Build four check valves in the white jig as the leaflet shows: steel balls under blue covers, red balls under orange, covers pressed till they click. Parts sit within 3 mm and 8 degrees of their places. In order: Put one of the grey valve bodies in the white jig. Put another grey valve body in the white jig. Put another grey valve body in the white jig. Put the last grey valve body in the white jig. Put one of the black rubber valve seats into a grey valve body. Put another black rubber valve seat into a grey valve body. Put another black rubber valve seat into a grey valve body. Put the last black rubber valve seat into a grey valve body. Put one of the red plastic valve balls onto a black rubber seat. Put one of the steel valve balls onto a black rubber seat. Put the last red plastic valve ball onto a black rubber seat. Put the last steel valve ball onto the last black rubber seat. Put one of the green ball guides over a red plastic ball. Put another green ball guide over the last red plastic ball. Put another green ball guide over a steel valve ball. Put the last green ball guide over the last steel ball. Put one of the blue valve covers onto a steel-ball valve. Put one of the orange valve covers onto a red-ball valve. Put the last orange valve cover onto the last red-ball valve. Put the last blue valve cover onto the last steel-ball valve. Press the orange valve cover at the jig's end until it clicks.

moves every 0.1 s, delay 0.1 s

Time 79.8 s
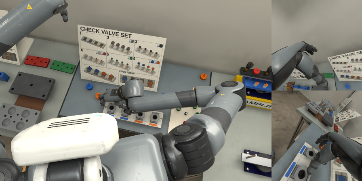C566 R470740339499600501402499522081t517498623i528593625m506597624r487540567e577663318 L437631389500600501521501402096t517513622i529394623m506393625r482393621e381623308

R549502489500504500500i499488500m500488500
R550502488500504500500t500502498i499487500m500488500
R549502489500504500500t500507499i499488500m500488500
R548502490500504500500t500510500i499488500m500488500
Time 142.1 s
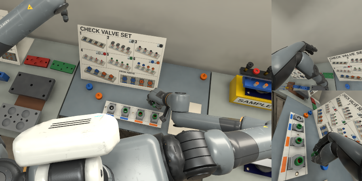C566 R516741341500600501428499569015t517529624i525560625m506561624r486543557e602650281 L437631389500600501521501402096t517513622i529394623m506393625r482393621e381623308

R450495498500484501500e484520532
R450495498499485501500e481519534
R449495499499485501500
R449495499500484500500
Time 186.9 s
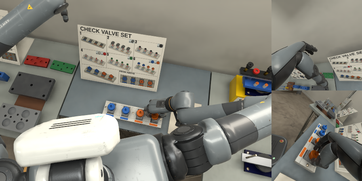C566 R518744328499600501402499519028t517522624i525566625m506566625r487540566e599632296 L437631389500600501521501402096t517513622i529394623m506393625r482393621e381623308

R497500501i500496499m500499499r500500497
R497501501t501506499m500498499r500500497
hold
Rr500501498
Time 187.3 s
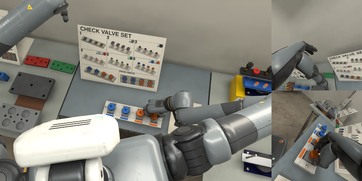C566 R517744328499600501402499519027t516522623i525566625m506566624r487540562e599633297 L437631389500600501521501402096t517513622i529394623m506393625r482393621e381623308

R502501499t501507499r500501498
R504502499i500495499r500501498
R505502498r500501498
R506502498r500501498
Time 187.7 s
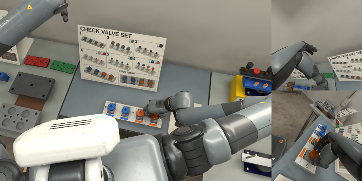C566 R518744328499600501402499519027t516523623i525566625m506566624r487541560e599633297 L437631389500600501521501402096t517513622i529394623m506393625r482393621e381623308

hold
hold
R502503499
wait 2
R499501500
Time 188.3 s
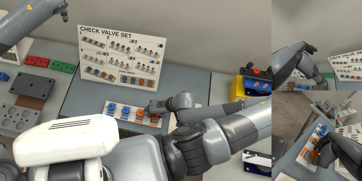C566 R519744327499600501402499519027t516523623i525566625m506566624r487542558e599632296 L437631389500600501521501402096t517513622i529394623m506393625r482393621e381623308

R497499500
R496499500
R496500501500500501500
R499502500501500504500
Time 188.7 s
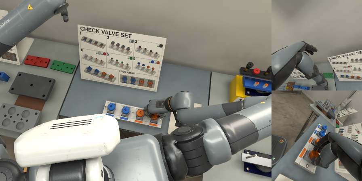C566 R518744328499600501402499519025t516524623i525564624m506566624r487542558e599632296 L437631389500600501521501402096t517513622i529394623m506393625r482393621e381623308

R502502499503500507500
R504503499504500509500
R506503499503500511500
R506504498503500511500
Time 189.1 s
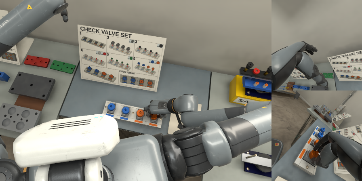C566 R518744327488599505403487519024t516524623i525564624m506566624r487542558e600634293 L437631388500600501520501402096t517513622i529394623m506393625r482393621e381623308

R506504499504500510500t501506499m500496499
R504504499503500506500
R502503500
hold
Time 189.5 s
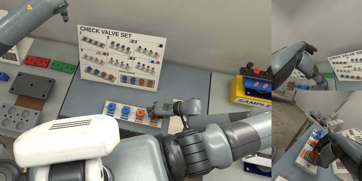C566 R519744327476597509405475518024t516524623i525564624m506566624r487542558e601636289 L437631388500600501521501402096t517513622i529394623m506393625r482393621e381623308

hold
R501501500t501504500i500498500m500497500
R501500500t500502500i500499500m500499500
Rt500499500i500501500m500501500
Rt500498500
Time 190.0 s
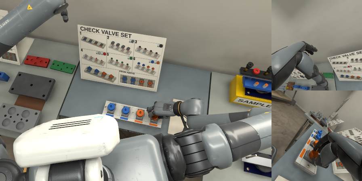C566 R519744327476597509405475518024t516524623i525564625m506566625r487542558e602635289 L437631389500600501521501402096t517513622i529394623m506393625r482393621e381623308

Rt500498500i500502500m500503500
Rt500497500i500503500m500503500
R500500500t500494500i501509500m500507500r500499501
R500499500t500492500i501515500m500510500r500499504
R500495500t500494500i501514500r500498506
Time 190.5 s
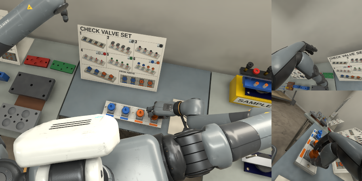C566 R520744327476597508405475518032t516521623i525568624m506570625r487542558e602635288 L437631389500600501521501402096t517513622i529394623m506393625r482393621e381623308

R499490500i501507500r500499506
R498483500i500501500r500499505
R497475500i500498500
R491466501
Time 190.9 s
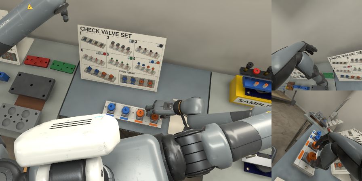C566 R519740327476597509405475518048t516515623i527580624m506579625r487540565e602632288 L437631389500600501521501402096t517513622i529394623m506393625r482393621e381623308

R485460503
R480458504
R478460504t501500500
R480466504
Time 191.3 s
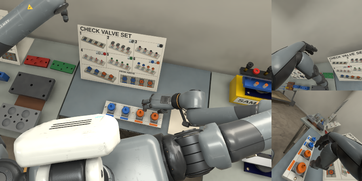C566 R514723328477597509405475518047t516515623i526579624m506579625r487540566e600619287 L437631389500600501521501402096t517513622i529394623m506393625r482393621e381623308

R482472504
R485483503499500501500
R490495502e504514500
R495501502500500501500
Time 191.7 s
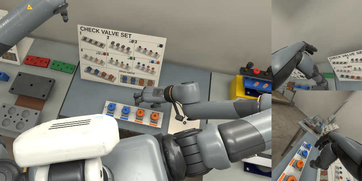C566 R506711330477597508405476518047t517515624i526579624m506579625r487540566e599615287 L437631389500600501521501402096t517513622i529394623m506393625r482393621e381623308

hold
hold
R499500500
hold
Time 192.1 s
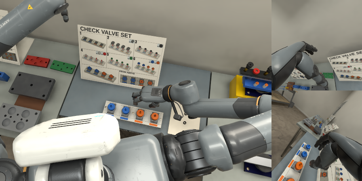C566 R505711330476597508405475519047t517515624i526579624m506579625r487540566e600618287 L437631389500600501521501402096t517513622i529394623m506393625r482393621e381623308

hold
hold
hold
hold
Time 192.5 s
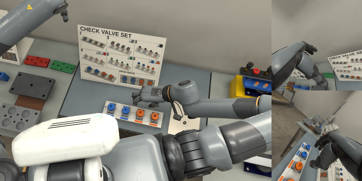C566 R505712330476597508405475519047t517515624i526579624m506579625r487540566e600619287 L437631389500600501521501402096t517513622i529394623m506393625r482393621e381623308

hold
hold
hold
hold
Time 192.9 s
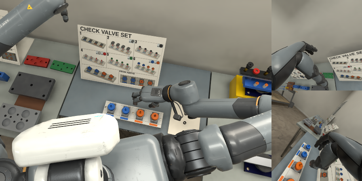C566 R505712330476597508405475519047t517515624i526579624m506579625r487540566e600619287 L437631389500600501521501402096t517513622i529394623m506393625r482393621e381623308

done
